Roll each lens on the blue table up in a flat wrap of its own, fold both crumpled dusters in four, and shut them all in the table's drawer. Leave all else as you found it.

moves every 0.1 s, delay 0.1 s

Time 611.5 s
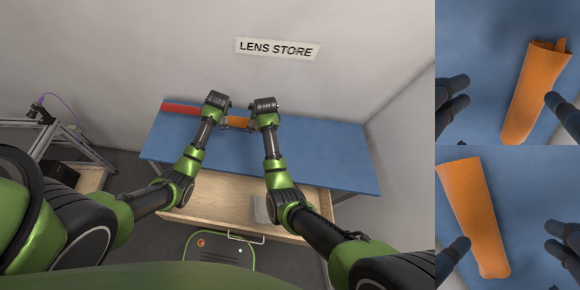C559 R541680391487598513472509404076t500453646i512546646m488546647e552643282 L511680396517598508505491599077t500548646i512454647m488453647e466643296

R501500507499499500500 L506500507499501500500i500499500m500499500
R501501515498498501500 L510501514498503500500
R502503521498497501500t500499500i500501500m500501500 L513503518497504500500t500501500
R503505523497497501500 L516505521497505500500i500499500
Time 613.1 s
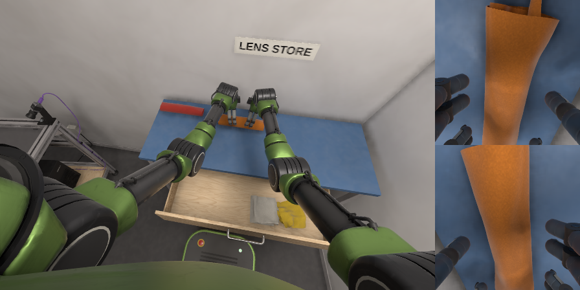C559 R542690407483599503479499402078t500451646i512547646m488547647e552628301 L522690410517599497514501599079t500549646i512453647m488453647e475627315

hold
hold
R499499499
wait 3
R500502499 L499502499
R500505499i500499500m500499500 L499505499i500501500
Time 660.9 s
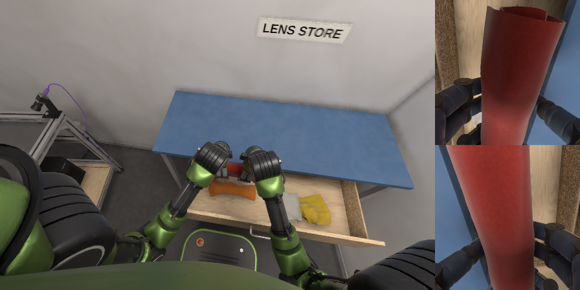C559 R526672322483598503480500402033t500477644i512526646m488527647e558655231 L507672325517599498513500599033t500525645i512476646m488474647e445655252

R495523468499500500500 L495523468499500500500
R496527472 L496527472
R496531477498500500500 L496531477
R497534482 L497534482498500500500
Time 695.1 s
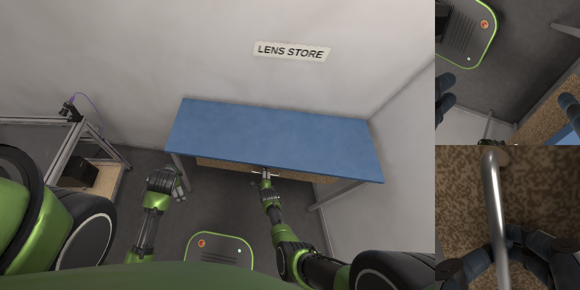C559 R568747356516524596504403524000t500497643i512503644m488502644e557655247 L459695316514599498474506596107t500563646i512439647m488438647e439646216

R501499503
R501499504
hold
hold
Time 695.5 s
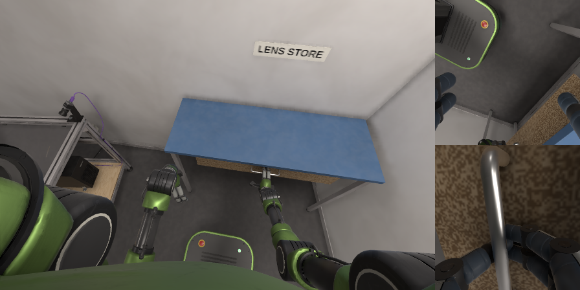C559 R569747357516524596504403524000t500497643i512503644m488502644e557655247 L460695316514599498474506596107t500563646i512439647m488438647e439646216

R501499503
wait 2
R500499501
R500499498t500510495i500494498
R499499495t500505497i500498499m500498499
R499499493t500497500i500504501m500504501
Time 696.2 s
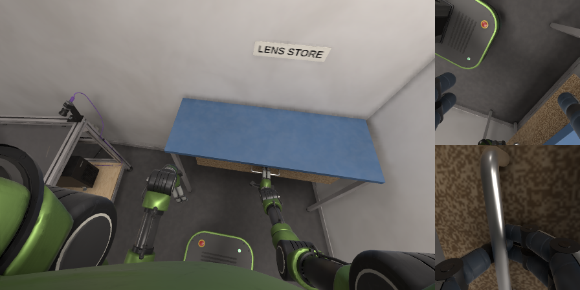C559 R569747357516524596504403524000t500497643i512502644m488502644e557655247 L459695316514599498474506596107t500563646i512439647m488438647e439646216

R499499492t500483503i500517503m500517503
R499499492t500491502i500509502m500509502
R499499494t500485502i500514502m500514502
Rt500487500i500514500m500513500
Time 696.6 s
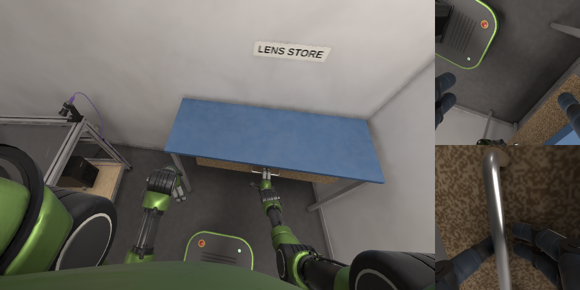C559 R568746355516524596504403524011t500485645i512513646m488513646e557655245 L459695316514599498474506596107t500563646i512439647m488438647e439646216

Ri500512500m500512500
hold
Rt500498500
hold
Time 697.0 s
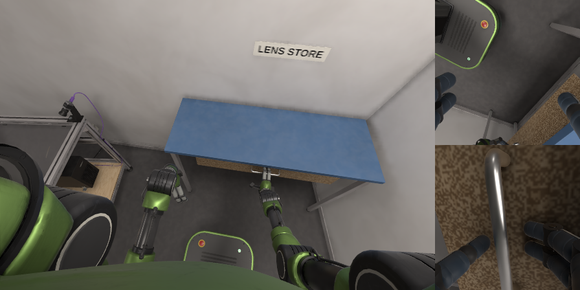C559 R568746355516525596504403524035t500473645i512525646m488525646e557655244 L459695316514599498474506596107t500563646i512439647m488438647e439646216

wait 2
R500499499
hold
R500499498
hold
R499499497
hold
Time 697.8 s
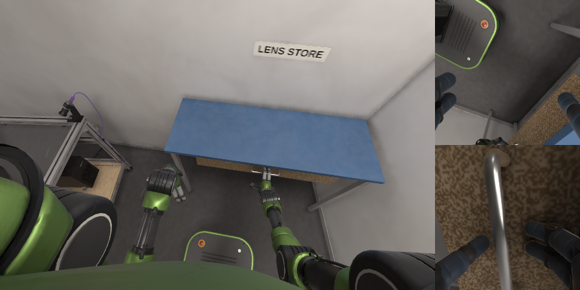C559 R568746354516525596504403524036t500473645i512526646m488526646e557655244 L459695316514599498474506596107t500563646i512439647m488438647e439646216

hold
hold
hold
R500499495 Lt500502500i500498500m500498500
R499499491t500499500i500501500m500501500 Lt500505500i500495500m500495500
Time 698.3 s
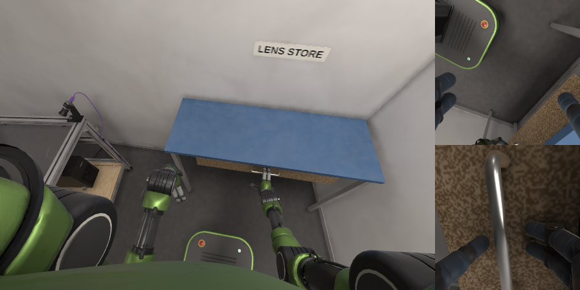C559 R568746354516525596504403524036t500473645i512526646m488526646e556655243 L459695316514599498474506596107t500563646i512439647m488438647e439646216

R498499485499500501500
R497499481t500498500i500502500m500502500 Lt500504500i500495500m500496500
R496499478 Lt500504500i500496500m500496500
R496499476t500498500i500502500m500502500 Lt500504500i500495500m500496500
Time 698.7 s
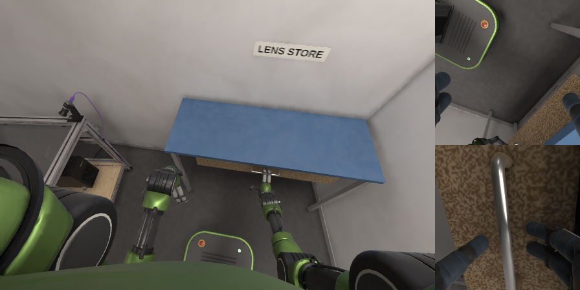C559 R567746350516526595505403525038t500472645i512527646m488527646e556655240 L459695316514599498474506596119t500568646i512433647m488433647e439646216

R496498476 Lt500505500i500495500m500495500
R496498476t500496500i500504500m500504500 Lt500504500i500496500m500496500
R496497477499500500500 Lt500503500
R496497476498500500500t500496500i500504500m500504500
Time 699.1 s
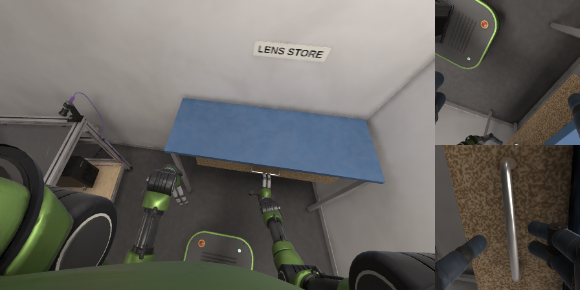C559 R566746343516526595505403525044t500469645i512530646m488530646e556655232 L459695316514599498474506596126t500574645i512426647m488426647e439646216

R497497476497500500500t500494500i500506500m500506500
R498496476496500500500t500496500i500504500m500504500
R498495477496500501500t500491500i500509500m500509500
R498494476496500501500t500496500i500504500m500504500
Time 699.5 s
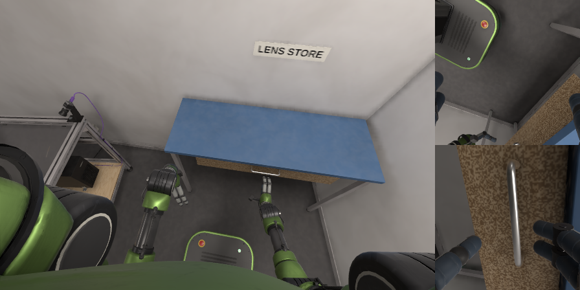C559 R565745336516529594505404529054t500463645i512535646m488535646e556654225 L459695316514599498474506596126t500575645i512426647m488426647e439646216

R499493477496500501500t500490500i500510500m500511500
R499493477496500501500t500497500i500504500m500504500
R500492477496500500500t500490500i500511500m500511500
R500492477496500500500t500497500i500504500m500503500
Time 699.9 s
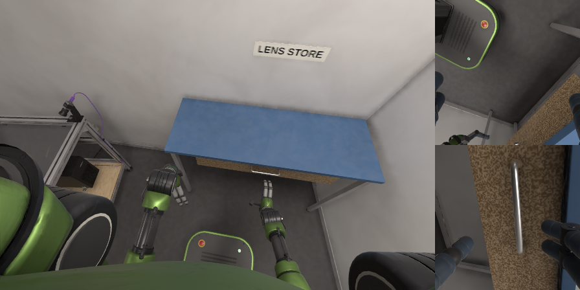C559 R565743329516534593506406533070t500455645i512543646m488543647e556653217 L459695316514599498474506596126t500575645i512426647m488426647e439646216

R500492477496500501500t500489500i500511500m500511500
R500492477495500501500t500496500i500504500m500504500
R500492478495500501500t500490500i500510500m500510500
R500492478495500501500t500496500i500504500m500504500
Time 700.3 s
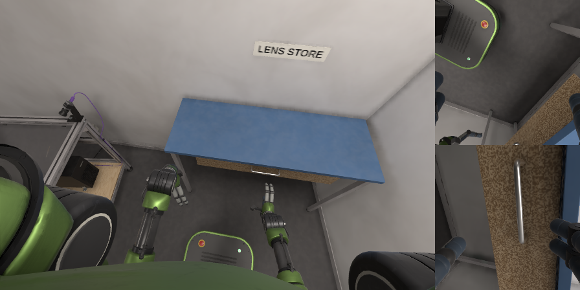C559 R565741321515538591507408538088t500447646i512552647m488552647e555651209 L459695316514599498474506596126t500575645i512426647m488426647e439646216

R501491478495500501500t500490500i500510500m500510500
R501491478495500501500t500496500i500504500m500504500
R502490477495500501500t500491500i500509500m500509500
R502490478495500501500t500495500i500505500m500505500
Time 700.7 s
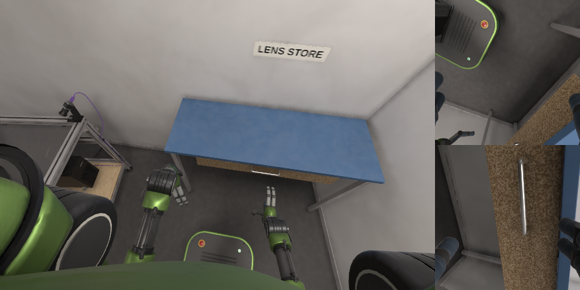C559 R565738315515544589508410543104t500439646i512560647m488560647e555649203 L459695316514599498474506596126t500575645i512426647m488426647e439646216

R502490478495500501500t500492500i500508500m500508500
R502490479495500501500t500496500
R502489479495500500500t500493500i500507500m500507500
R503489480495500500500
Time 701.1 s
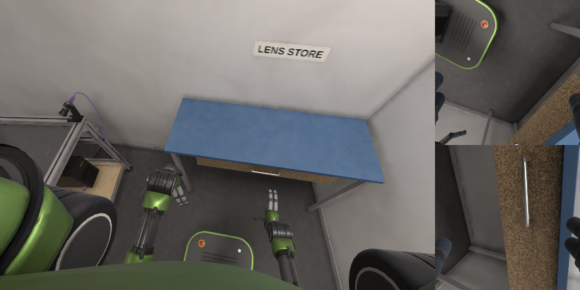C559 R565735308514549586509413548121t500430646i512569647m488569647e553646197 L459695316514599498474506596126t500575645i512426647m488426647e439646216

R503491483496500500500t500495500i500504500m500504500
R502493487497500501500t500498500
R501496492
hold
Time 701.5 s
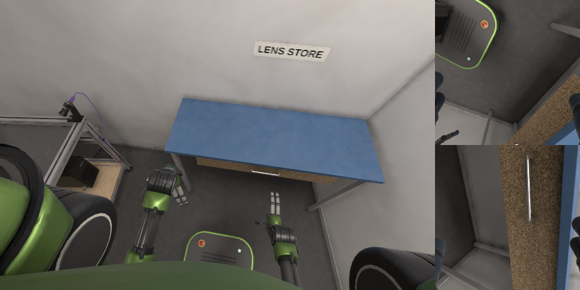C559 R566733303514552584509415552126t500425646i512574647m488574647e550644192 L459695316514599498474506596126t500575645i512426647m488426647e439646216

hold
hold
hold
hold
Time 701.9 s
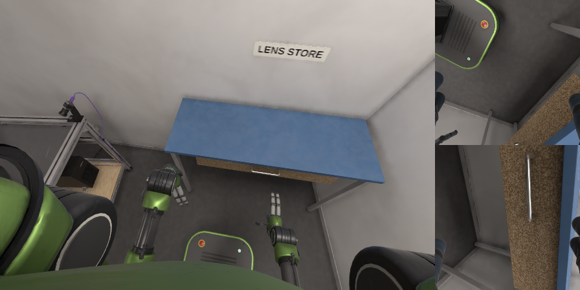C559 R566732302514553584509415552126t500425646i512574647m488574647e549643191 L459695316514599498474506596126t500575645i512426647m488426647e439646216

hold
hold
hold
hold
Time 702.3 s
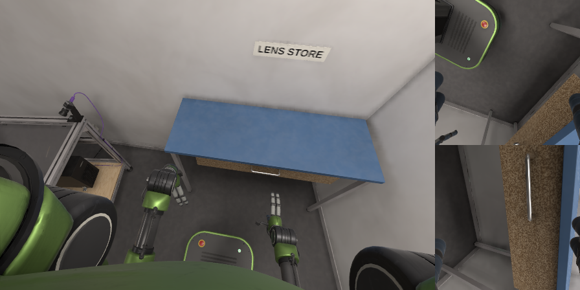C559 R566732302514553584509415552126t500425646i512574647m488574647e549643191 L459695316514599498474506596126t500575645i512426647m488426647e439646216

hold
hold
hold
hold
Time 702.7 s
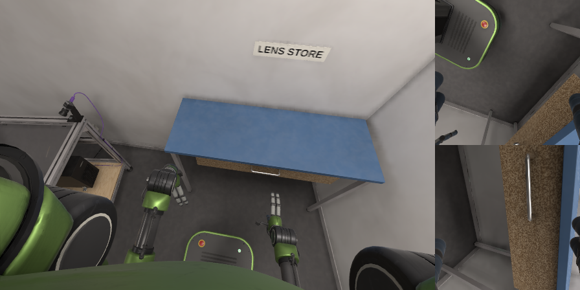C559 R566732302514553584509415552126t500425646i512574647m488574647e549643191 L459695316514599498474506596126t500575645i512426647m488426647e439646216

done
